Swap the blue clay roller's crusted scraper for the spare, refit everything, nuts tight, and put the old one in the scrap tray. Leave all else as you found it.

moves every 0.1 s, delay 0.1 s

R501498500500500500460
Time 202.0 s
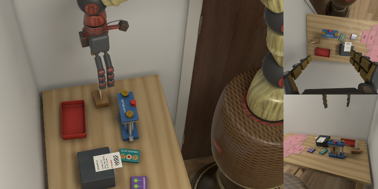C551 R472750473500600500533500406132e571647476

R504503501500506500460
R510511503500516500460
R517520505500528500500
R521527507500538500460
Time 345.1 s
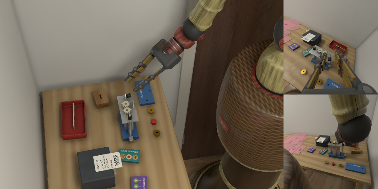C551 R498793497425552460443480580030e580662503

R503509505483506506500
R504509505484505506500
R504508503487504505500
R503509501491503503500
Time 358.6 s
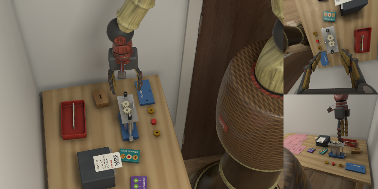C551 R490792492502600504400503492073e545634484

R503497501496489502500
R503498500498493501500
hold
hold
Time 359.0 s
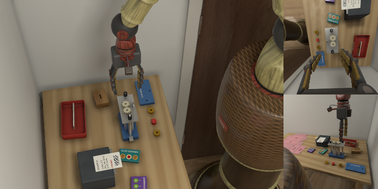C551 R491791493500600500402500481073e546633486

hold
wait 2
R507501510
R513505521
R518515531499500500500
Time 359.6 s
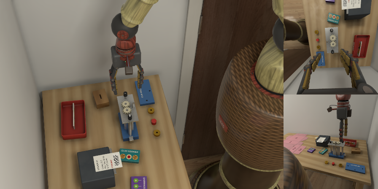C551 R492792495500600500402500481073e546634488

R519524535
R519534534
R517538530
R516540527
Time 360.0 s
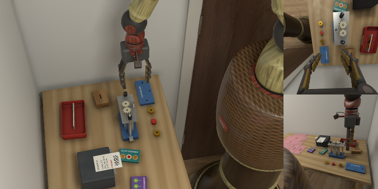C551 R499804509500600499402500481073e542642499

R515540525
R514537523
R512532519501499501500
R508523512
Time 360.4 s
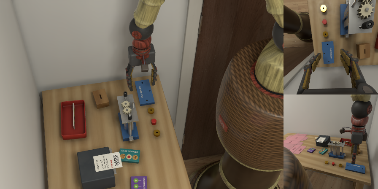C551 R504820520500600499402500481073e536654509

R505514505
R502506500
hold
hold
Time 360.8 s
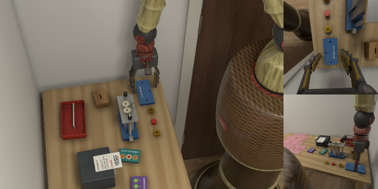C551 R506827522500600499402500480073e535658511

hold
R501498500
hold
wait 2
R501507499
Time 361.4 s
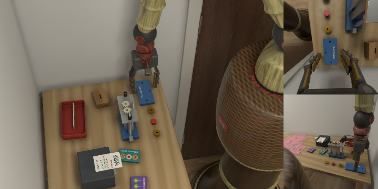C551 R506826522500600500402500480073e535657511

R502516499
R503517499
R502511499500501500472
R501504499
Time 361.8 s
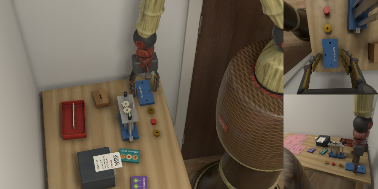C551 R506833522500600500402500481073e532663512

hold
hold
R501499500500499500500
R501499500
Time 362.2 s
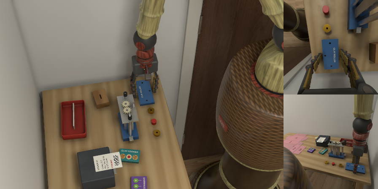C551 R506833522500600500402500481058e532663512

hold
hold
hold
R500487497
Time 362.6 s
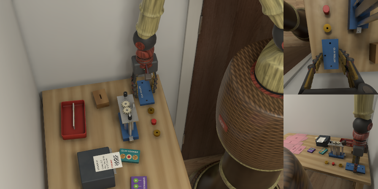C551 R506833522500600500402500480057e532664512

R499474494
R496461489
R496455483
R494451481
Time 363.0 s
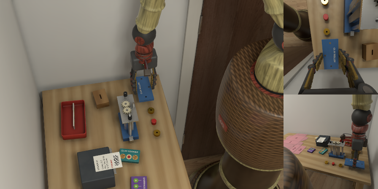C551 R504820518500600500402500480057e537652506

R493451480
R492452478
R491455474
R488462468
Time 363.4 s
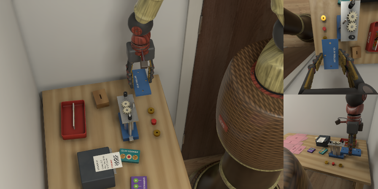C551 R501800509500600500402500480057e546637496

R487472461
R484483456
R483493453
R485498457
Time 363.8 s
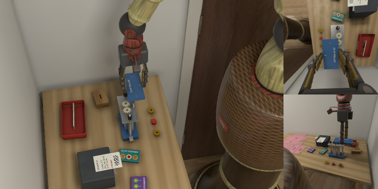C551 R494793491500600500402500480057e547633485

R488501465
R494503479
R498505491
R500504498
